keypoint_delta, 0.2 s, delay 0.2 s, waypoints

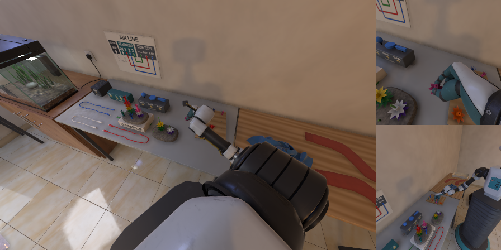R 2 584 536, -48 87 14, 27 -1 96, 1, tips 15 35 125, 17 57 126, 7 44 69, -10 41 61, -22 40 55. Base. Head -40 51. Camera 705, 0 78 63, 100 0 0

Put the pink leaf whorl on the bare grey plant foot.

R446491494499499485492500478t501503499i500496499m500500498r500500500l500499501 B500500500
